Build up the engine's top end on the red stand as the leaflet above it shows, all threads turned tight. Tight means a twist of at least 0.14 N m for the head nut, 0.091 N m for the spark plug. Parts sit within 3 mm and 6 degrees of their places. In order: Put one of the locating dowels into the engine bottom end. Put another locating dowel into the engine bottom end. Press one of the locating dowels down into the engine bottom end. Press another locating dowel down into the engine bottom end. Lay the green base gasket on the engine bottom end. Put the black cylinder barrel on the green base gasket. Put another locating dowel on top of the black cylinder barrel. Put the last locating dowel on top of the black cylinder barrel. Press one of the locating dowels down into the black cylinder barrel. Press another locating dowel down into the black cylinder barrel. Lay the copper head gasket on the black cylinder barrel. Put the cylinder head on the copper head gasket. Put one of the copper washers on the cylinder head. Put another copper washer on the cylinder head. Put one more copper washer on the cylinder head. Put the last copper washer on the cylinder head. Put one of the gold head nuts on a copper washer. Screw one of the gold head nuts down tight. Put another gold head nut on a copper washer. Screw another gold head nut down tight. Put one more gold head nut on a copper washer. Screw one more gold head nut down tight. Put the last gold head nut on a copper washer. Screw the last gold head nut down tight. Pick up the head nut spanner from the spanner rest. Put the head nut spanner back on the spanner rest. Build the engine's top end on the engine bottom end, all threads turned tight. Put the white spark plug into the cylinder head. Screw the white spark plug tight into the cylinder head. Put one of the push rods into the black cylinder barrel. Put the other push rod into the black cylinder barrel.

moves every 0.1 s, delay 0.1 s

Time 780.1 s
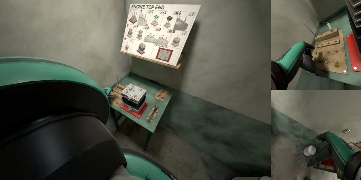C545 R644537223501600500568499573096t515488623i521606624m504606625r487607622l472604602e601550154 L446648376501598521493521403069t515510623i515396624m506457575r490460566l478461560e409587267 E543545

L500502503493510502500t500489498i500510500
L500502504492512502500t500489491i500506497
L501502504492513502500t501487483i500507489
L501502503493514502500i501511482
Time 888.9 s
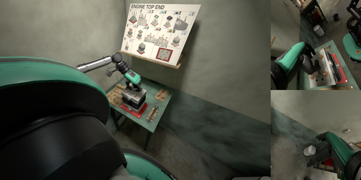C545 R644537223501600500568499573096t515488623i521606624m504606625r487607622l472604602e601550154 L496605350500600501409500542009t518470607i518435608m506457574r490460566l478461559e408559314 E543545

hold
Lt504499501i499497502m500500502
Lt524487502i498479509m500500514r500500505l501500501
Lt542469495i500452507m498472545r498493532l500501513
L500500500t542453482i508434490m497419544r494453553l493478540
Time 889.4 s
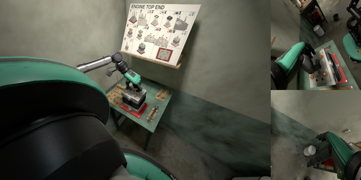C545 R644537223501600500568499573096t515488623i521606624m504606625r487607622l472604602e601550154 L496605350500600502409500542010t526467609i516428612m506458579r490460568l479461560e408559314 E543545

Lt521446470m499400513r489409532l482435537
Lt495454469i508477486m501427485r494412500l482423511
Lt487473481i504491492r500449482l487443485
Lt493491493i501499499m500494495r502486491
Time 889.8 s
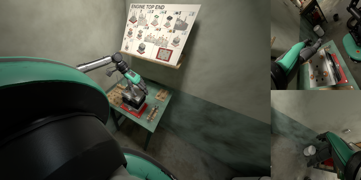C545 R644537223501600500568499573096t515488623i521606624m504606625r487607622l472604602e601550154 L496605350500600502409500542031t567407581i524363603m504359614r481377614l463402603e408558314 E543545

Lt498506505i494521517m499520512r502505504l499495495
Lt495521513i491554528m499567514r502542516l502516510
Lt484535513i492579521m501594481r506584496l511558512
Lt472543503i497564507m503573454r507582459l517576482
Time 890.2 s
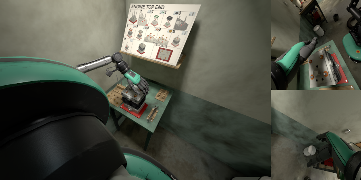C545 R644537223501600500568499573096t515488623i521606624m504606625r487607622l472604602e601550154 L496605350500600502409500542007t556406582i520384619m503383624r483378615l460385592e408558314 E543545

Lt472536497i501535498m502532459r504547451l513556460
Lt482523495i501510498r502512470l510520463
Lt492509496m500502493l503502484
Lt496502496i500503499m500500495r500500494l501500495
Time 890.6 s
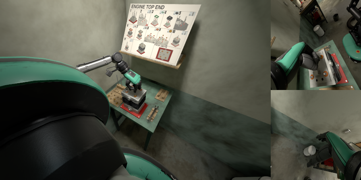C545 R644537223501600500568499573096t515488623i521606624m504606625r487607622l472604602e601550154 L496605350500600502409500542000t526452585i516446626m506456579r490460572l477461564e408559314 E543545

L494497504501497499500t497502498i500504499
L481492512504492498500t498502499i500504499
L469493519505487497500t499501499
L461499521506485497500
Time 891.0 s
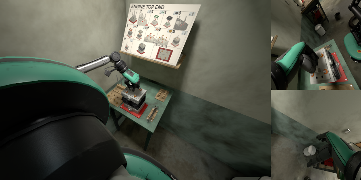C545 R644537223501600500568499573096t515488623i521606624m504606625r487607622l472604602e601550154 L493603352502600504407500537000t522455581i517451625m506456574r490460567l478461560e406561311 E543545

L458508521506484497500
L458517521506483498500
L461525521506483497500e494516467
L465531520507484497500
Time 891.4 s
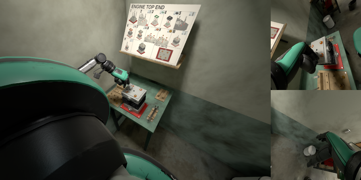C545 R644537223501600500568499573096t515488623i521606624m504606625r487607622l472604602e601550154 L477606361504599513401502516000t521455580i517452625m506456574r490460566l478461560e403571297 E543545

L470535518507485496500
L475537516508485496500
L480540513507486496500
L483542512507486496500
